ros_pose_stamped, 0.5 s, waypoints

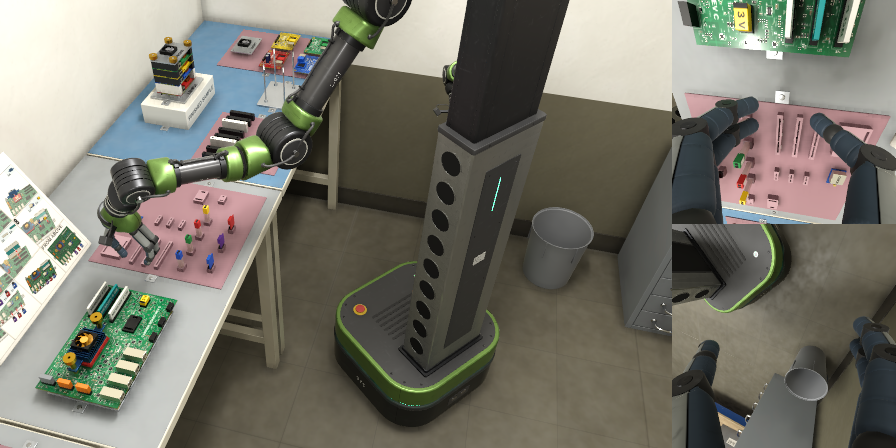R 293 -377 681, -26 18 -95, 83 -46 -31, 126, tips 0 -75 146, 12 74 147, -12 74 147. L 174 813 947, -9 -8 -99, 78 61 -11, 50, tips 0 35 145, 12 -33 146, -12 -32 146. Base. Camera -869 1043 2000, 57 -44 -70, -60 -80 2
right_pose: {position: {x: 0.2933, y: -0.3770, z: 0.6808}, orientation: {x: -0.853, y: -0.497, z: 0.066, w: 0.145}}
right_gripper: {position: 0.1261}
right_thumb: {thumb_x: 0.0000, thumb_y: -0.0749, thumb_z: 0.1456}
right_index: {index_x: 0.0115, index_y: 0.0737, index_z: 0.1467}
right_middle: {middle_x: -0.0115, middle_y: 0.0737, middle_z: 0.1467}
left_pose: {position: {x: 0.1739, y: 0.8134, z: 0.9466}, orientation: {x: -0.436, y: -0.898, z: 0.053, w: 0.022}}
left_gripper: {position: 0.0500}
left_thumb: {thumb_x: 0.0000, thumb_y: 0.0346, thumb_z: 0.1449}
left_index: {index_x: 0.0115, index_y: -0.0326, index_z: 0.1463}
left_middle: {middle_x: -0.0115, middle_y: -0.0325, middle_z: 0.1462}
base: {forward: 0.0000, left: 0.0000, turn_left: 0.000}

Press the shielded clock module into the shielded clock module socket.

right_pose: {position: {x: 0.2931, y: -0.3770, z: 0.6807}, orientation: {x: -0.853, y: -0.497, z: 0.066, w: 0.145}}
right_index: {index_x: 0.0115, index_y: 0.0736, index_z: 0.1468}
right_middle: {middle_x: -0.0115, middle_y: 0.0736, middle_z: 0.1468}
left_pose: {position: {x: 0.3633, y: 0.7577, z: 0.9064}, orientation: {x: -0.436, y: -0.899, z: 0.033, w: 0.015}}
left_gripper: {position: 0.0505}
left_thumb: {thumb_x: 0.0000, thumb_y: 0.0345, thumb_z: 0.1448}
left_index: {index_x: 0.0115, index_y: -0.0330, index_z: 0.1462}
left_middle: {middle_x: -0.0115, middle_y: -0.0326, middle_z: 0.1461}
base: {forward: -0.0001, left: 0.0001, turn_left: 0.000}
